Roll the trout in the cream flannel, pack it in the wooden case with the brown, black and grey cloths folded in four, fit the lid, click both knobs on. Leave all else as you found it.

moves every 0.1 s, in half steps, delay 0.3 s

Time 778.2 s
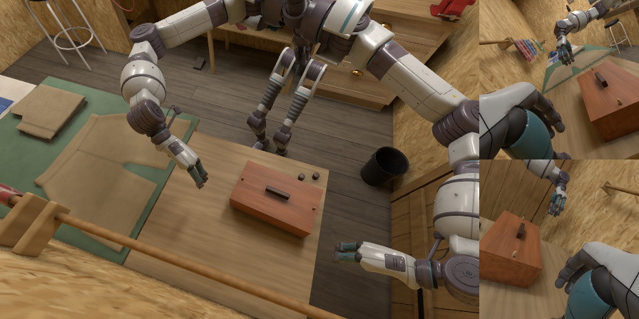C561 R462685330517597482568475430052t521522653i530594655m506594654e405650465 L579678262475596508592527472035t521470654i530415655m506414655e662633347

L500500500
R502500501t500503500i500498500m500498500 L501502498500502500500
R515500506502500501500t500502500i500499500m500499500
R531498514t501508499i500495499m500498499
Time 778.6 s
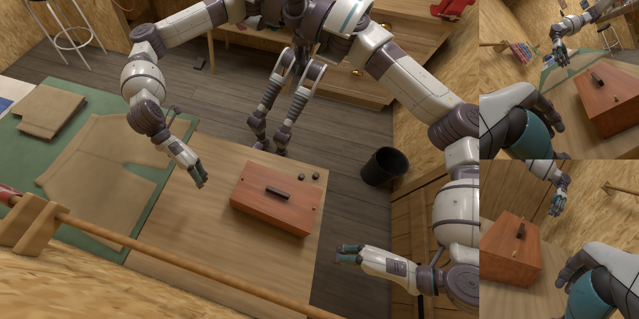C561 R462685330517597482568475430052t521522653i530594655m506594654e405650465 L579678261475597508592526471035t521470654i530415655m506414655e661633346

R544494519503498503500t500501500i500498500m500499500
R548494520503498503500t500503500i500497500m500499500
R551494519503498503500t501511498i500492499m500495499e499486497
R552496520503498503500t500499500i501500500m500498500e500486496
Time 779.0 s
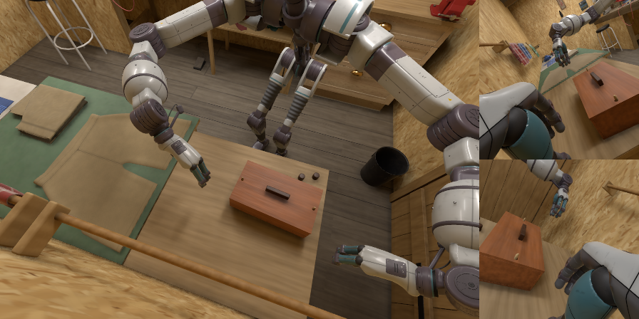C561 R467684333516597484568477430044t522527653i530590654m506592654e405650465 L579678261475597508592526471035t521470654i530415655m506414655e660633346

R556494521503498503500e500486494
R560498523503498503500i500504501e502488490
R564494522503496503500e504486484
R567498521504496501500e504486482
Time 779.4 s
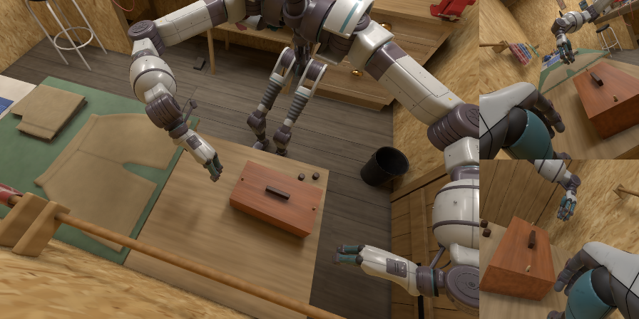C561 R477683337514598486569480431038t522530652i530587654m506589654e405647464 L579678261475597508592526471035t521470654i530415655m506414655e660633346

R569498520504498501500e508488478
R572498519505498504500
R575498517505498504500
R577498518505498504500 L500500500
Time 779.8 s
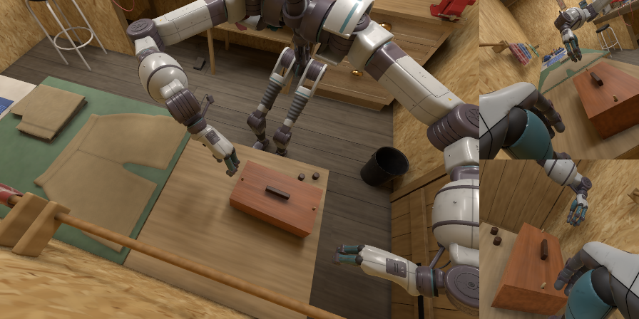C561 R493683343512599489571484432044t521526653i530590655m506590654e406644460 L579678261475597508592526471035t521470654i530415655m506414655e660633346

R578498514505496504500
R579500513503496503500
R579500511503498503500e527486452
R580500509503498503500e530482449
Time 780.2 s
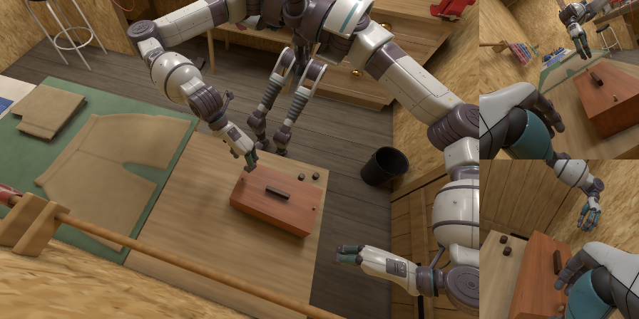C561 R510682347508599493573489433044t521526653i530590655m506590654e410642452 L579678261475597508592526471035t521470654i530415655m506414655e660633346

R583504506503498503500
R586508505503498503500
R586510505503498503500
R585514502501498503500
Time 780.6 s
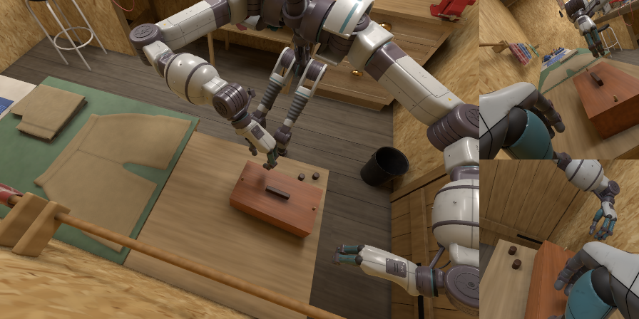C561 R528683349506600495574493433044t521526653i530590655m506590654e417639441 L579678261475597508592526471035t521470654i530415655m506414655e660633346

R584518499501498503500e548500446
R582518499501498503500e553498445
R577518499501498503500e553504450
R574522498501498503500e551508455
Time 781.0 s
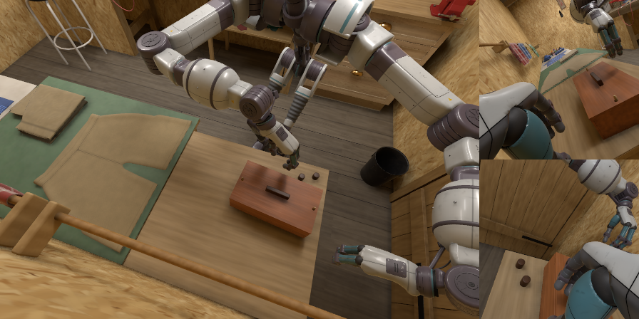C561 R547686350503600497575496435044t521526653i530590655m506590654e427639428 L579678261475597508592526471035t521470654i530415655m506414655e660633346

R567524498502498501500e550508459
R563524498502500501500e548510463
R556526498501500503500
R551526496
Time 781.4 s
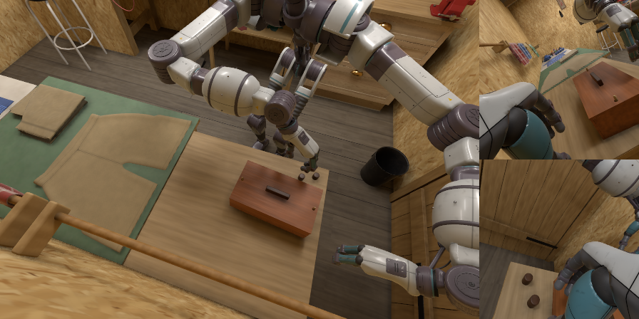C561 R563690349501600499577499436044t521526653i530590655m506590654e439640418 L579678261475597508592526471035t521470654i530415655m506414655e660633346

R544530495
R539536498
R535540498
R531540497
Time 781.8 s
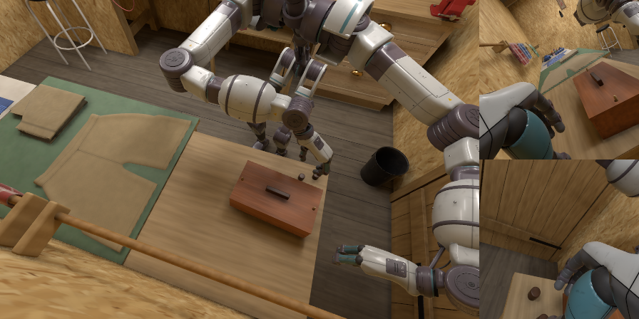C561 R574696349500600500577500436044t521526653i530590655m506590654e448643411 L579678261475597508592526471035t521470654i530415655m506414655e660633346

R529538496
R524536498e520516493
R513522499
hold
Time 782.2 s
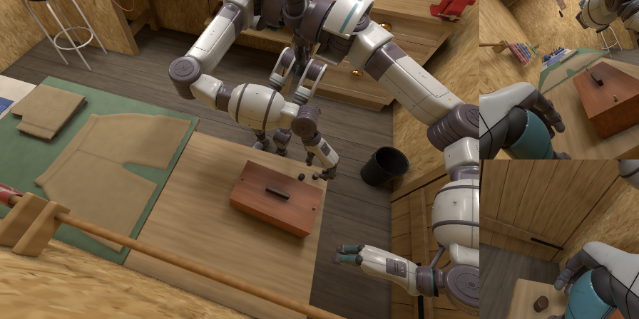C561 R582705348500600500577500436044t521526653i530590655m506590654e454649409 L579678261475597508592526471035t521470654i530415655m506414655e660633346

hold
hold
hold
hold
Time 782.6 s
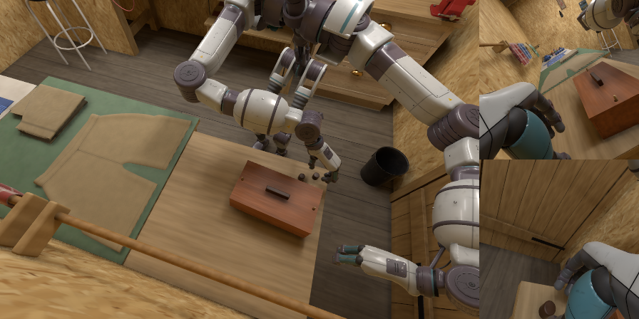C561 R583708348500600500577500436044t521526653i530590655m506590654e456650408 L579678261475597508592526471035t521470654i530415655m506414655e660633346

R502508501e503516503
R502516501e504534506
R502522501e505542508
R502524501e505538508
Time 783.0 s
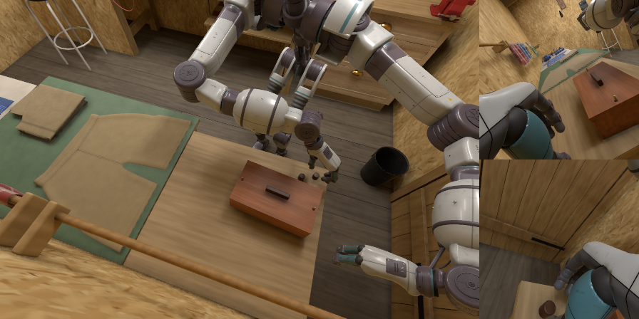C561 R583708348500600500577500436044t521526653i530590655m506590654e456651409 L579678261475597508592526471035t521470654i530415655m506414655e660633346

R504526501e506530507
R504526501
R502522501
R502518501
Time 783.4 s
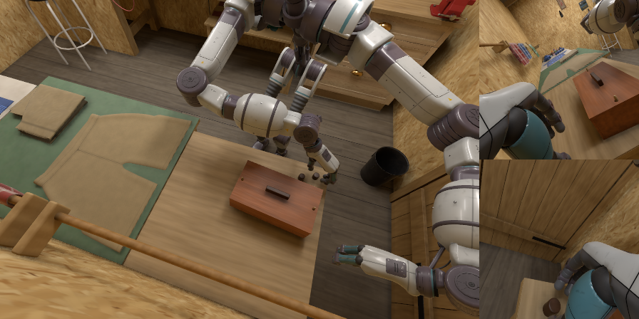C561 R584714348500600500577500436044t521526653i530590655m506590654e457660410 L579678261475597508592526471035t521470654i530415655m506414655e660633346

hold
hold
R500500500
hold
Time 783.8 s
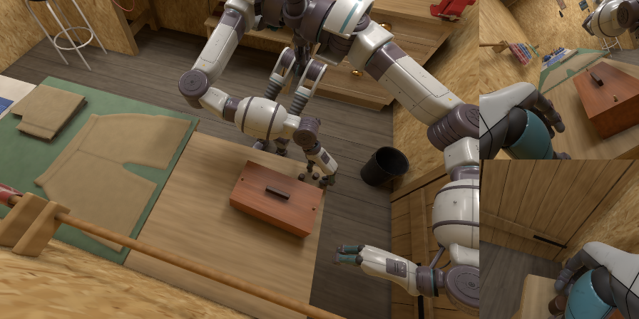C561 R584717348500600500577500436044t521526653i530590655m506590654e458662411 L579678261475597508592526471035t521470654i530415655m506414655e660633346

Rt500502500i500497499m500499500
Rt500505500i500494499m500496500
Ri500495500
Rt500504500i500497500m500496500
Rt500503500i500496500m500496500
Rt500503500i500496500m500496500
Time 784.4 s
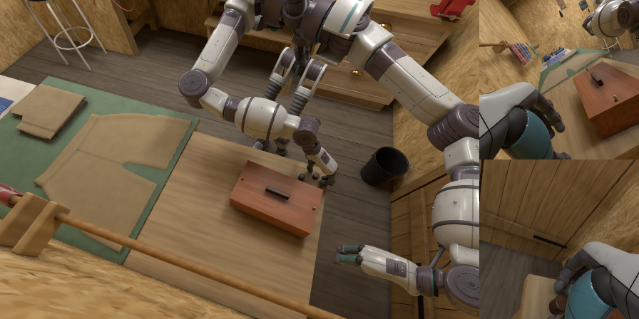C561 R584717348500600500577500436037t521529653i530586654m506587654e458662411 L579678261475597508592526471035t521470654i530415655m506414655e660633346

Rt500503500i500496500m500496500
Rt500503500i500496500m500496500
Rt500504500i500496500m500496500
Ri500496500m500496500
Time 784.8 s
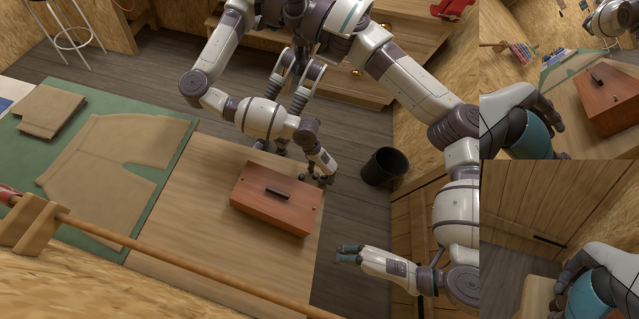C561 R584717348500600500577500436028t522533653i530581654m506582654e458662411 L579678261475597508592526471035t521470654i530415655m506414655e660633346

Rt500504500i500496500m500496500
Rt500499500i500498500m500496500
Ri500501500m500495500
Rt501512497i500493498m500497499
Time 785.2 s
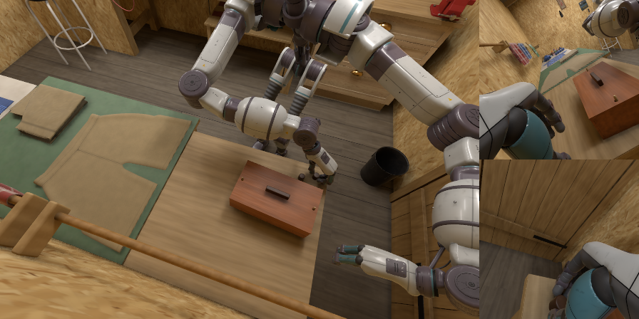C561 R584717348500600500577500436020t522536653i530576655m506577654e458662411 L579678261475597508592526471035t521470654i530415655m506414655e660633346

Rt502526492i500485495m500495497
Rt501523493i500487495
Ri499487496m501494497
Rt502521493i499486495m501492496
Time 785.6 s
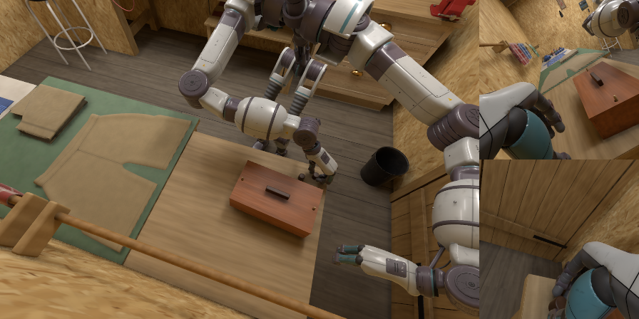C561 R584717348500600500577500436016t522539653i530574654m506576654e458662411 L579678261475597508592526471035t521470654i530415655m506414655e660633346

Rt502522493
Rt502523493
Rt503524492i499486495m501491497
hold
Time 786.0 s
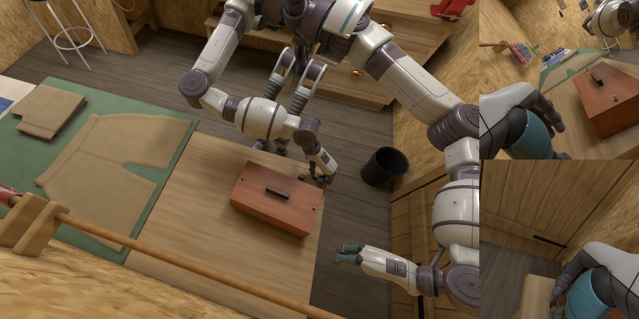C561 R584717348500600500577500436015t522539652i530573654m506576654e458662411 L579678261475597508592526471035t521470654i530415655m506414655e660633346

Rt503525491i499485494
Rm500490496
Rt503526491i499484494
R500498500t503527490
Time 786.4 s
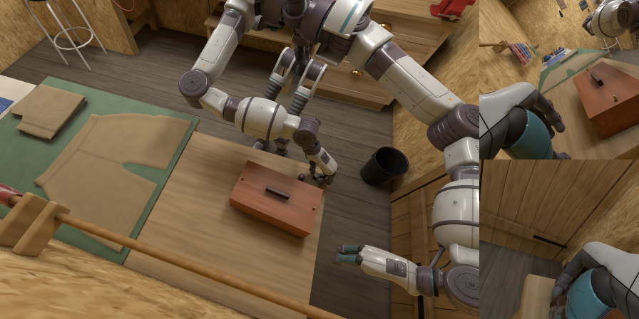C561 R584717348500600500577500436014t522540653i530573654m506576654e458662411 L579678261475597508592526471035t521470654i530415655m506414655e660633346

R500486500
R501474498t503527490i499485494m501489495
R501466498t500524491m502482493
R500462500t501522491i499487495m501492498
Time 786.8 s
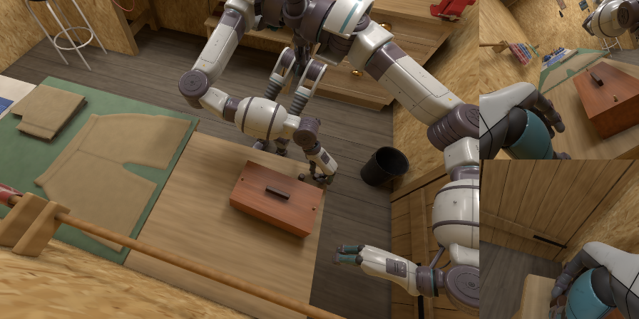C561 R584716348500600500577500436006t524545651i530565651m505578655e458661411 L579678261475597508592526471035t521470654i530415655m506414655e660633346

R498458499i499485494
R499456497t498492504i500506503m499508506
R498454495t498495504i500502503m499504505e499468491
R498472495t499498503i500501502m500501503
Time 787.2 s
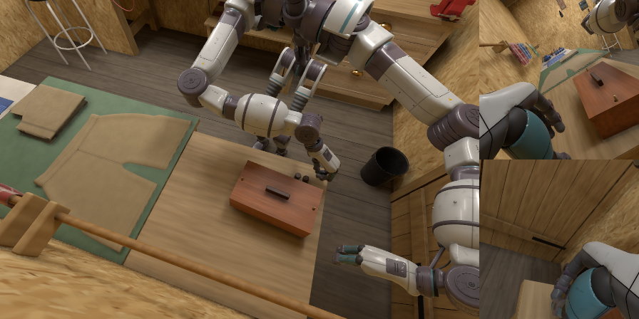C561 R584708348500600499577499436000t523553650i530566652m506563650e457657409 L579678261475597508592526471035t521470654i530415655m506414655e660633346

R500490496t499503501i500496501m500496501
Rt501508498i500494498m500497499
R500500500t502517493i499489495m500495497
Rt501510496i500498499m500498498
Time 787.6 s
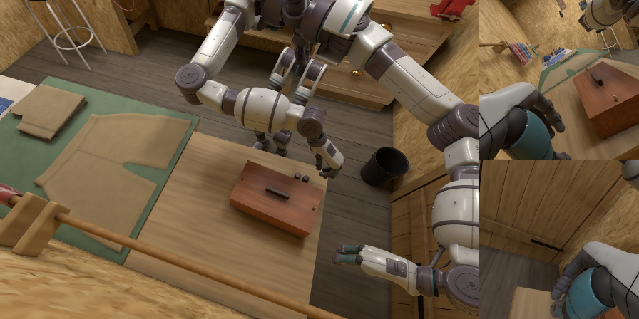C561 R584702347500600500577500436000t521549654i530568655m506566655e457653408 L579678261475597508592526471035t521470654i530415655m506414655e660633346

Rt500488503i501516504m500508502
Rt499466505i502537505m499534506
Rt498447503i503552500m502552504
Rt502455499m504549499
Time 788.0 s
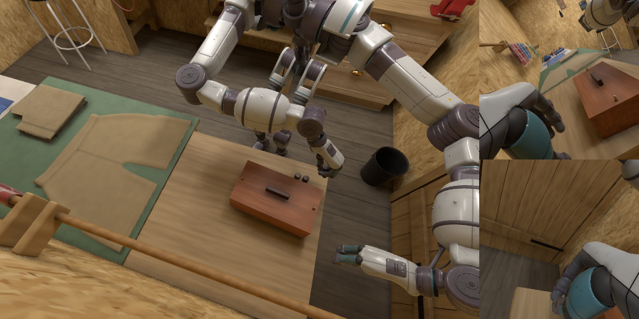C561 R584702347500600500577500436000t521553652i530568655m506564653e457653408 L579678261475597508592526471035t521470654i530415655m506414655e660633346

Rt502468496i501519497
Rt501481496i501513497m502516497
Ri501512496m500508498
Rm500505499
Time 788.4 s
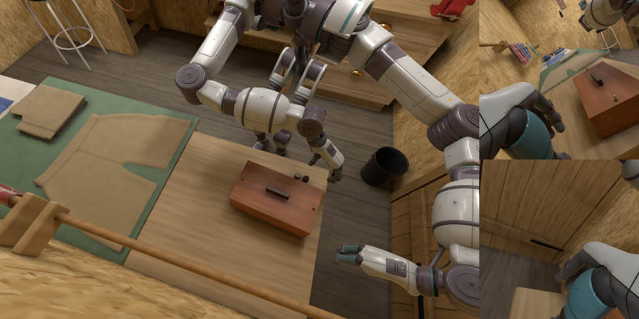C561 R584702347500600500577500436096t521501656i533616658m508619657e457653408 L579678261475597508592526471035t521470654i530415655m506414655e660633346

Rt500504501i500499500m500498500
R498502499500496500500t500509501i500493501m500493500
R496502499500494500500t500511501i500490501m500490500
R495502496500494500500t500511500i500490500m500490500
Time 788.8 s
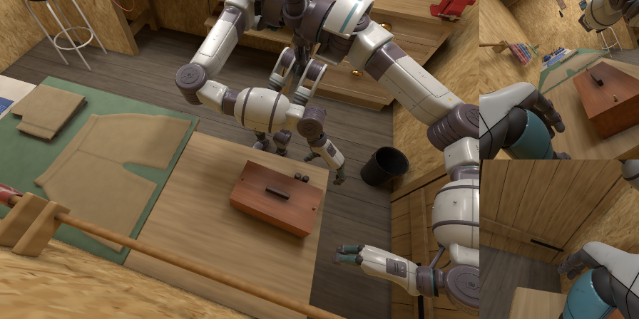C561 R584702347500600500577500436119t521487652i534629654m509630655e457653408 L579678261475597508592526471035t521470654i530415655m506414655e660633346

R495502496500492500500t500510500i500490500m500490500
R494504498500490500500t500510500i500490500m500489500
R493504497500490500500t500511500i500490500m500489500
R493504495500492500500t500511500i500490500m500489500
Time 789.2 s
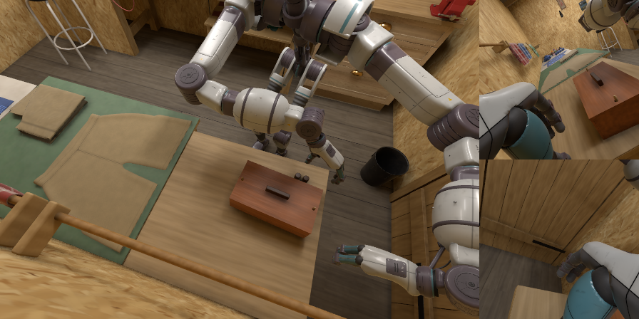C561 R583702347500600500580500440092t522503653i533614655m509616655e456653409 L579678261475597508592526471035t521470654i530415655m506414655e660633346

R493504495500490500500t500510500i500490500m500489500
R495504496500488500500t500509500i500489500m500489500
R493504495500490500500t500508500i500489500m500489500
R493504495500490500500t500508500i500495500m500495500
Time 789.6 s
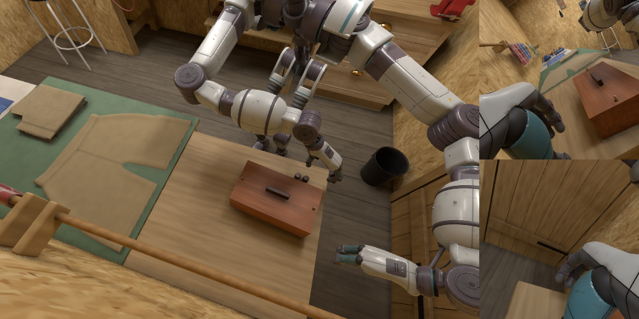C561 R582703346500600499584500446065t522516654i533601655m509602655e456653409 L579678261475597508592526471035t521470654i530415655m506414655e660633346

R493506497500488500500t500502500i500495500m500495500
R493506497500488500500t500503500
R493504495503488499500t500504499i500496499m500496499
R493504495503488499500t499500500i500499500m500499500
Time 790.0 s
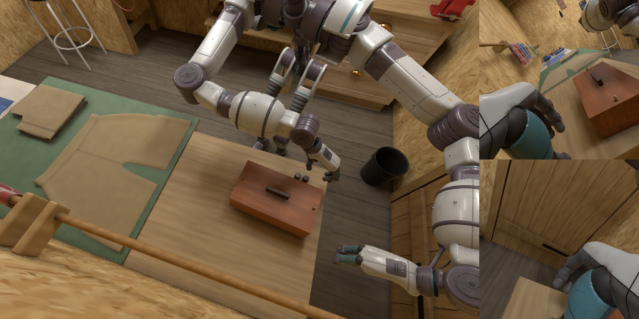C561 R580704345500600499589500453047t522525654i533591655m509592655e455654410 L579678261475597508592526471035t521470654i530415655m506414655e660633346

R493506495500488500500t500501500e501496498
R491506495500488500500
R491504495500488500500t500501500
R493504497500488500500
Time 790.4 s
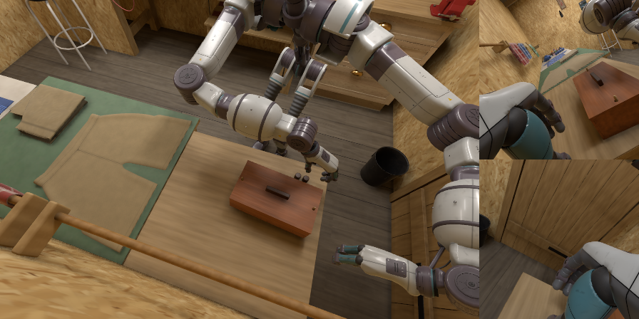C561 R579705344500600500592500461042t521526653i533589655m509589654e455655410 L579678261475597508592526471035t521470654i530415655m506414655e660633346

R494504498500488500500
R493504495500490500500
R493504495502490501500
R495504496502490501500
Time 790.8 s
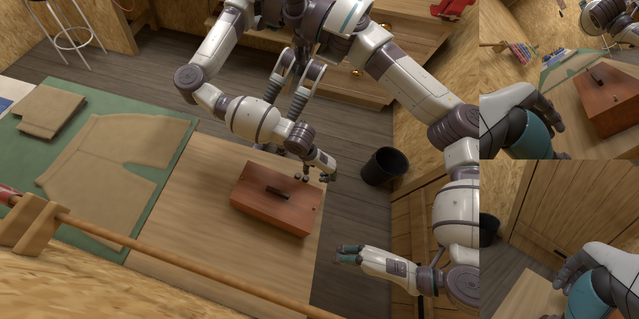C561 R577706343500600499596499471042t521527653i533589655m509590655e455655410 L579678261475597508592526471035t521470654i530415655m506414655e660633346

R495504496500492500500
R495504496500492500500
R494502498500492500500
R496502499500494500500
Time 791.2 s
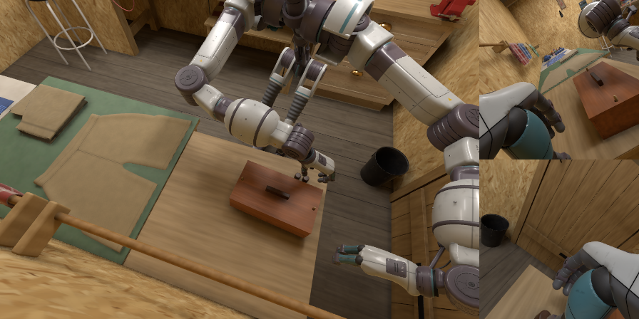C561 R576707342500600500597500477042t521527653i533589655m509590655e456657410 L579678261475597508592526471035t521470654i530415655m506414655e660633346

R496502499500496500500
hold
hold
R500508496
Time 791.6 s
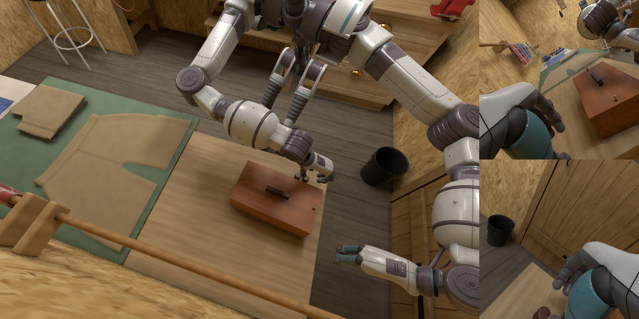C561 R575708342500600500598500482042t521527653i533589655m509590655e457657410 L579678261475597508592526471035t521470654i530415655m506414655e660633346

R498516493
R500522494
R500526494e504506500
R501526496
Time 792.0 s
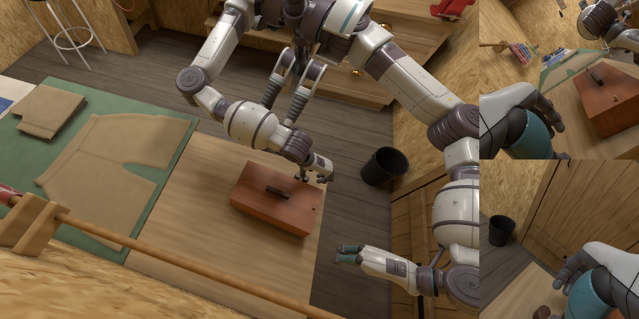C561 R574710341500600500598500483042t521527653i533589655m509590655e457658410 L579678261475597508592526471035t521470654i530415655m506414655e660633346

R500526500
R499524502
R498520499
R500512500
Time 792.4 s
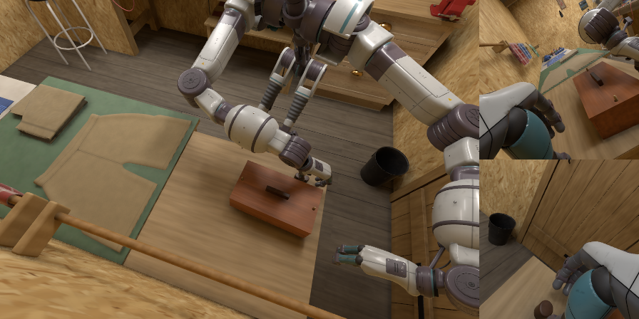C561 R575715340500600500598500483042t521527653i533589655m509590655e458661410 L579678261475597508592526471035t521470654i530415655m506414655e660633346

hold
hold
hold
R502498501
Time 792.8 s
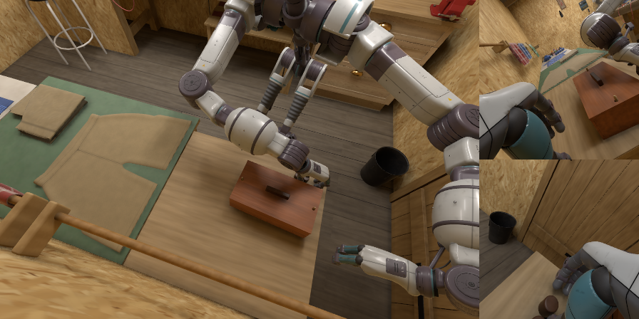C561 R575718340500600500598500483042t521527653i533589655m509590655e458662410 L579678261475597508592526471035t521470654i530415655m506414655e660633346

R506500502
R509500505
R512500509
R512500507
R512500507
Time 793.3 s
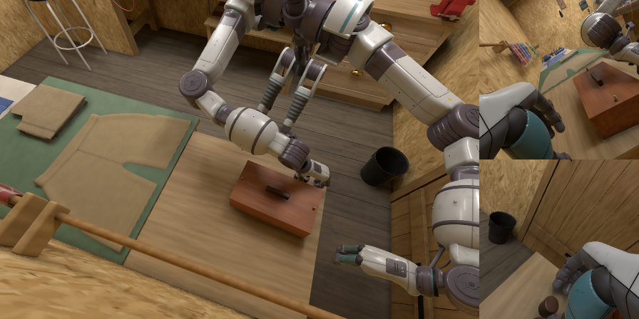C561 R576718341500600500598500483042t521527653i533589655m509590655e459662410 L579678261475597508592526471035t521470654i530415655m506414655e660633346

R512500507
R511500506
R509500505
R507500505
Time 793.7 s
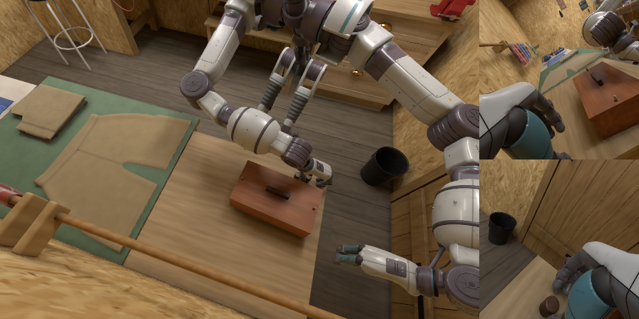C561 R578718342500600500598500483042t521527653i533589655m509590655e460663410 L579678261475597508592526471035t521470654i530415655m506414655e660633346

R505500504
hold
hold
hold
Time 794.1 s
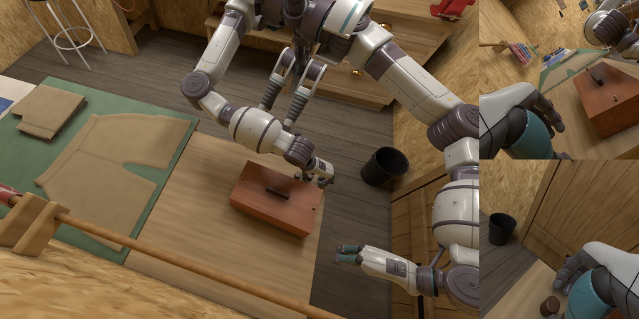C561 R580718343500600500598500482042t521527653i533589655m509590655e460663410 L579678261475597508592526471035t521470654i530415655m506414655e660633346

R497500503
R495500507
R495500509
R494500511
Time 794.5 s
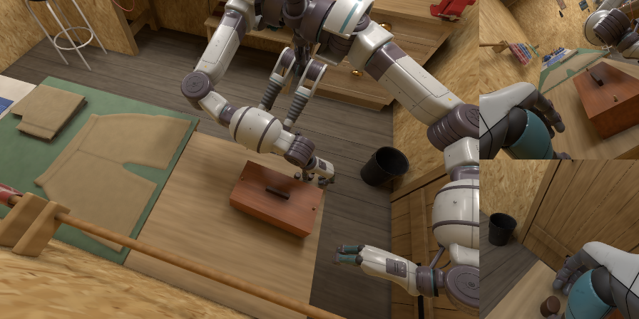C561 R580718344500600500598500483042t521527653i533589655m509590655e460663410 L579678261475597508592526471035t521470654i530415655m506414655e660633346

R494500511
R495500509
hold
hold
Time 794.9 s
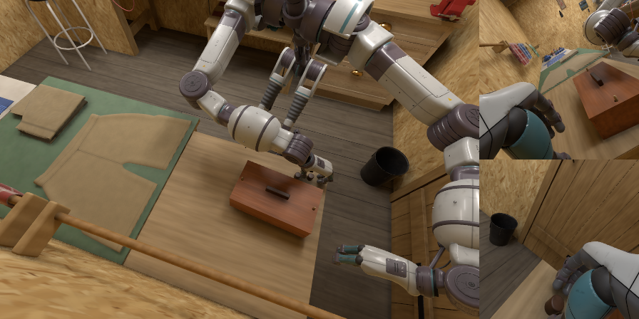C561 R578718346500600500598500483042t521527653i533589655m509590655e458663411 L579678261475597508592526471035t521470654i530415655m506414655e660633346

hold
Rt500504500i500496500m500496500
Rt500505500i500494500m500494500
Rt500505500i500494500m500494500
Rt500505500i500494500m500494500
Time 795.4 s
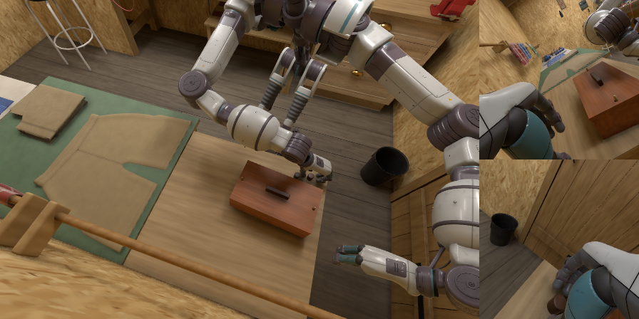C561 R578718347500600500598500483038t522529653i533587655m509587655e458663411 L579678261475597508592526471035t521470654i530415655m506414655e660633346

Rt500504500i500494500m500494500
Rt500504500i500494500m500494500
Rt500504500i500494500m500494500
Rt500505500i500494500m500494500
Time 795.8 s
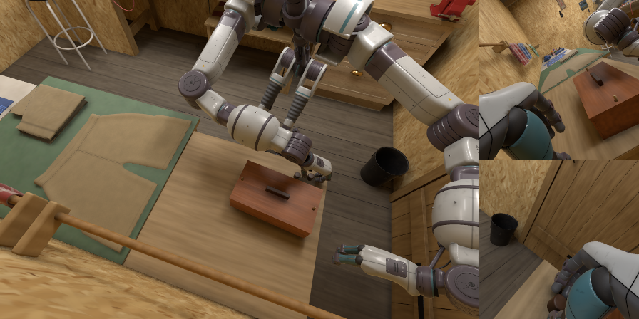C561 R578718347500600500598500483024t522534653i533579655m509579655e458663411 L579678261475597508592526471035t521470654i530415655m506414655e660633346

Rt499500500i500498500m500494500
Rt500504499i500498499m500499499
Rt500508498i499497498m500498498
R498500499t501511497i499496498
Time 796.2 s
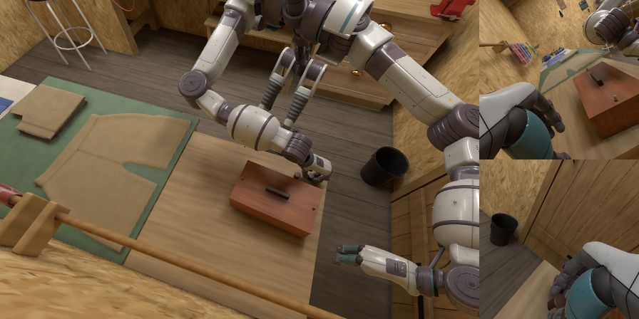C561 R578718347500600500598500483019t521535654i534575655m509574656e458663411 L579678261475597508592526471035t521470654i530415655m506414655e660633346

Rm500496498
Ri500495499
Rm500495498
hold
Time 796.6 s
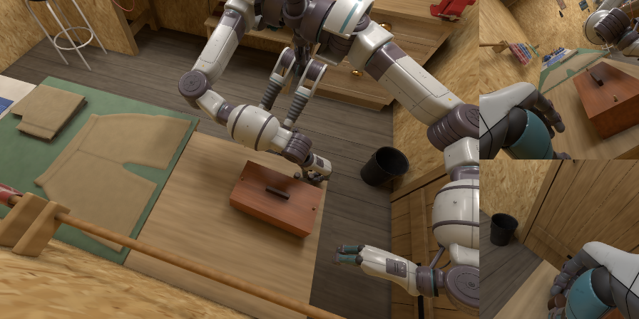C561 R578718346500600500598500483017t522537653i533575655m509575655e458663411 L579678261475597508592526471035t521470654i530415655m506414655e660633346

hold
R500494500e500488496
R500488500
R500484500
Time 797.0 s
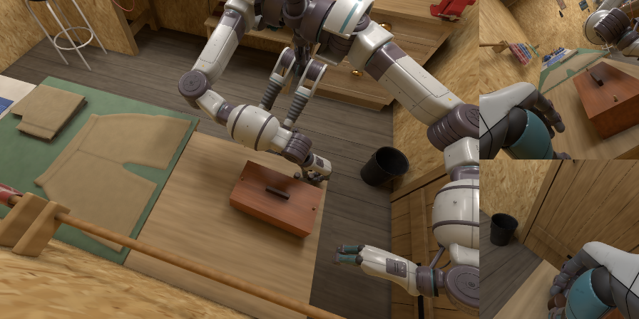C561 R578718346500600500598500483017t522537653i534574655m510575655e458663411 L579678261475597508592526471035t521470654i530415655m506414655e660633346

R501484503
R500482500
R500482500
R500484500
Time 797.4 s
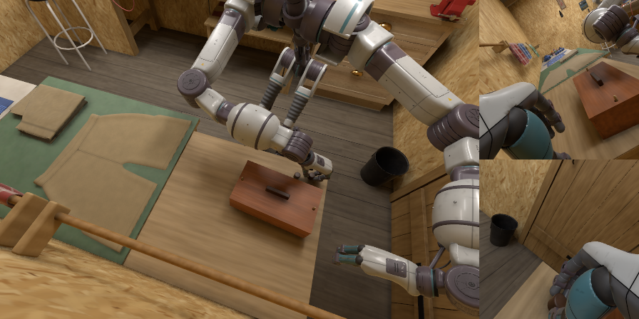C561 R578714347500600500598500483017t522537653i534574655m510575655e457660411 L579678261475597508592526471035t521470654i530415655m506414655e660633346

R500486500
hold
hold
hold
